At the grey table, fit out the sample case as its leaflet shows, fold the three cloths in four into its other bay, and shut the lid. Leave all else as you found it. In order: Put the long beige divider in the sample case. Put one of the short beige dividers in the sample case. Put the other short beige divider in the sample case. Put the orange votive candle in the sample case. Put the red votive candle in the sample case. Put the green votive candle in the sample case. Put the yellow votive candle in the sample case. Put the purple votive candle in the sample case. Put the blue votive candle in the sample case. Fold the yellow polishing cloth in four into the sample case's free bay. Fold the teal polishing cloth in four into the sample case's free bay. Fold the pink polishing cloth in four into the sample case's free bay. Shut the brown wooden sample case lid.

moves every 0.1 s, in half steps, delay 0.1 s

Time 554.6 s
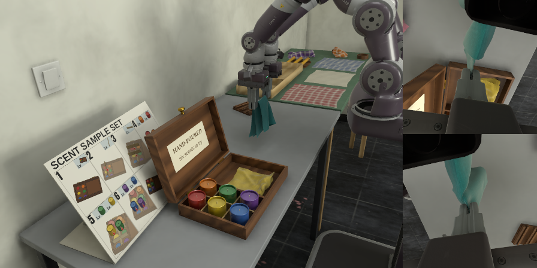C526 R554616551500600498414501551003e613521554 L537615523501600500586500449002e583511497

hold
hold
hold
hold
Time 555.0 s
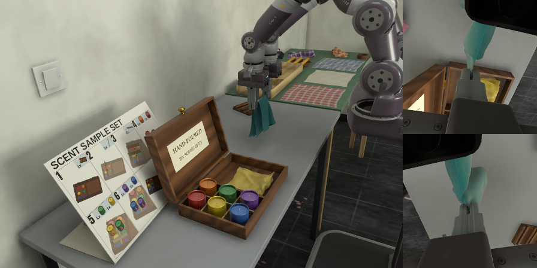C526 R554616551500600499414501551003e613521554 L537615523501600500586500449002e583511497

hold
hold
hold
hold
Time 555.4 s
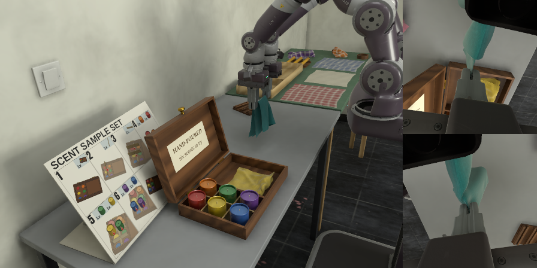C526 R554616551500600499414501551003e613521554 L537615523501600500586500449002e583511497

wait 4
R504498499 L504498501
R511490496 L512502501505500497500
R518480494 L521506498510500494500
R529470490 L533512497517500489500
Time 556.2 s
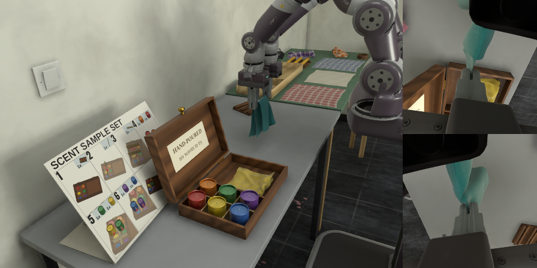C526 R555616551500600499414501551003e614520554 L538615523501600501586500449002e583511497

R536462487 L544516497521500488500
R538460484 L549518502523500487500
R539462482 L552518505526500485500
R534468483 L547514508524500485500
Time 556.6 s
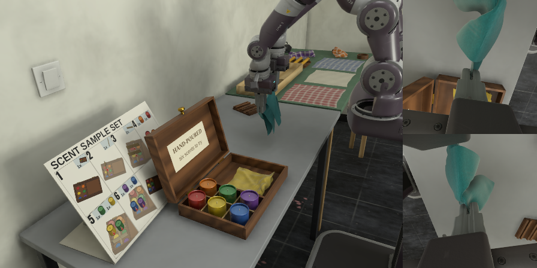C526 R562608548499600499414500551003e623512553 L547619523511598517586500449002e583511493

R528472486 L541512509521500488500
R521480488 L533510509516500491500
R515484489 L522506503512500492500
R499490475 L502502482
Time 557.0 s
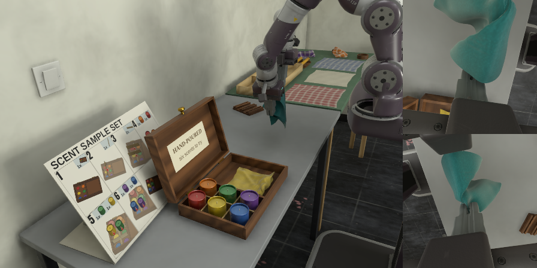C526 R567603545500600499414500551003e627509552 L555622525518593531586500449002e583513491

R486494468 L488502469
R505498507 L507500506
R531498548 L531500548
R515496517 L515498517
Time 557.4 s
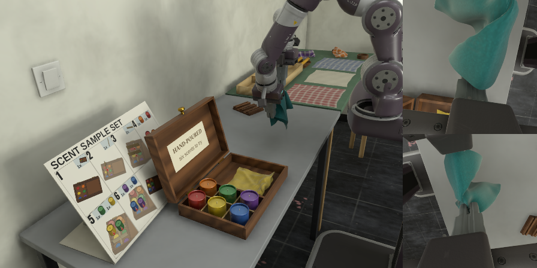C526 R566602542500600499414501551003e626510551 L554622522520592533586499449002e582513490

R485496466 L483498466
R493498484 L491500484
R521500535 L523502536
R521498533 L523498534
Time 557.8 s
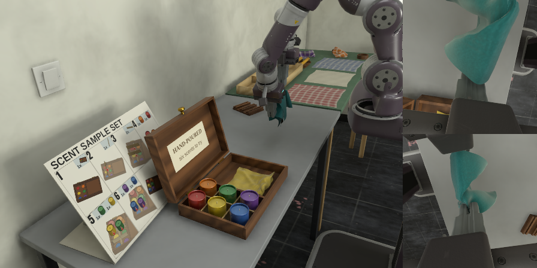C526 R567602543500600499414501551003e628509552 L555623524520592533586499449002e583513491

R504496499 L504496499
R492496480 L492498482
hold
L499500496500502500500
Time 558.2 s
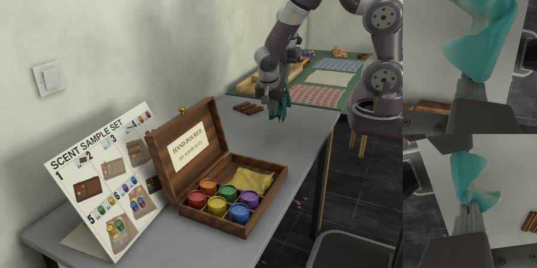C526 R568602544500600499414501551003e628509552 L556622525520592533586499449002e583513491

hold
hold
hold
hold
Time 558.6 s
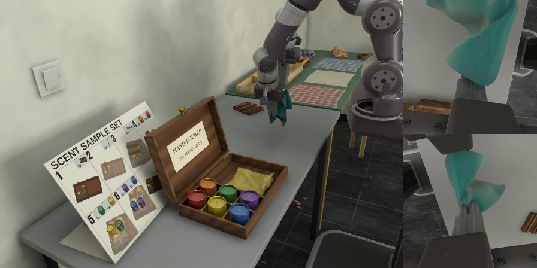C526 R568602544500600499414501551003e628509552 L556622525520592532586499448002e583513491

hold
hold
hold
hold
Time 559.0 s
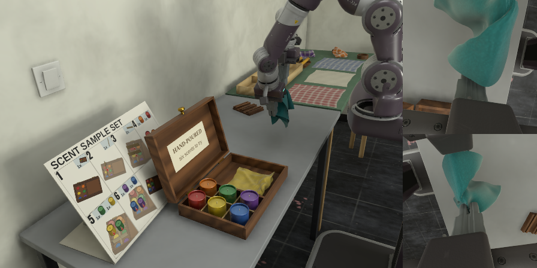C526 R568602544500600499414501551003e628509552 L556622525520592533586499448002e583513491

hold
R502498500
hold
hold
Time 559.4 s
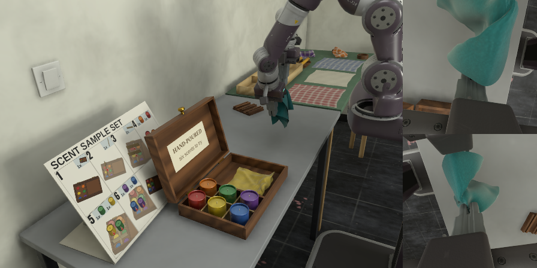C526 R568602544500600499414501551003e628509552 L556622525520592532586499448002e583513491

hold
hold
hold
hold
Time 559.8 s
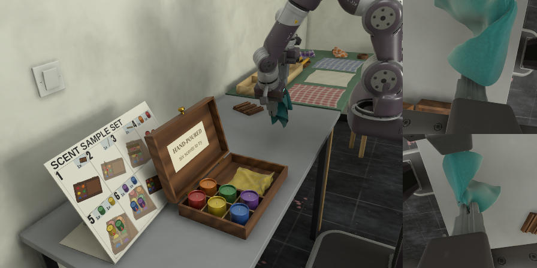C526 R567602544500600499414501551003e627509552 L556622525520592532586499448002e583513491

hold
hold
hold
hold
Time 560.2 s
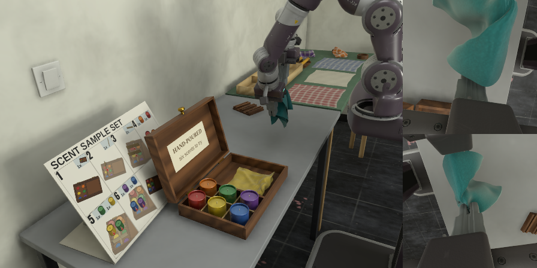C526 R567602544500600499414501551003e627509552 L556622525520592532586499448002e583513491

hold
hold
hold
hold
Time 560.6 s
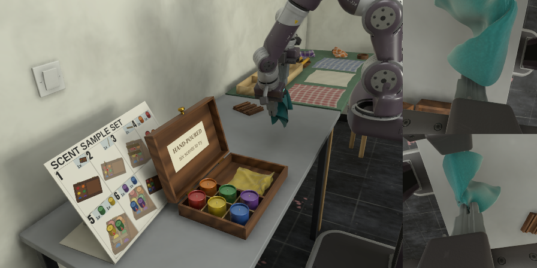C526 R567602544500600499414501551003e627509552 L556622525520592532586499448002e583513491

hold
R496506507 L490494498493500505500
R489516514 L477488495483500511500
R479526520 L465484492477500513500
R475530521 L459480491474500515500
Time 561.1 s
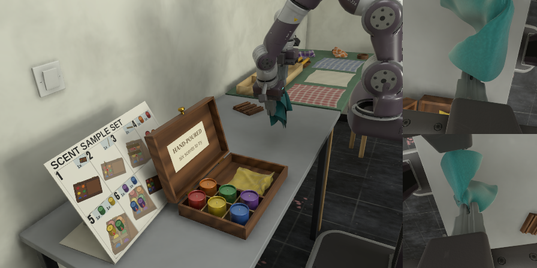C526 R566604546500600499414501551003e626510552 L554621524517595528586499448002e583512491

R473532519 L456478495476500515500
R470530514 L458478497478500516500
R469530512 L462480498481500512500
R471526510 L465480499483500511500
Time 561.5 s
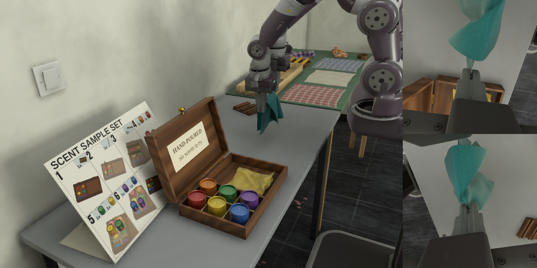C526 R560611550500600498414501551003e619516553 L544617523507599511586499448002e584511494

R478522508 L473486500486500507500
R485514505 L482488500490500506500
R493506503 L492492500
R500500502
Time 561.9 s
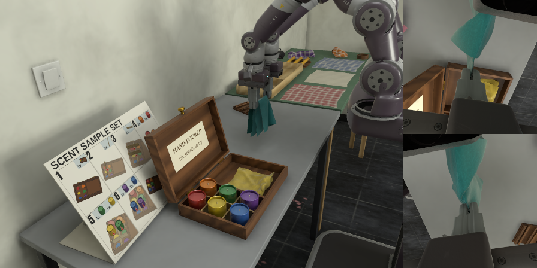C526 R554616551500600498414501551003e613521554 L537614523501600501586499449002e583511497

L502498500500500502500
hold
hold
hold
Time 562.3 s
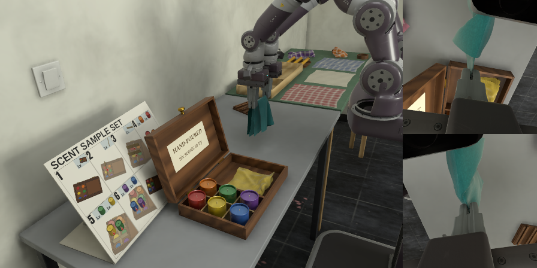C526 R554616551500600498414500551003e613521554 L537614523500600500586500449002e583511497

hold
hold
hold
hold
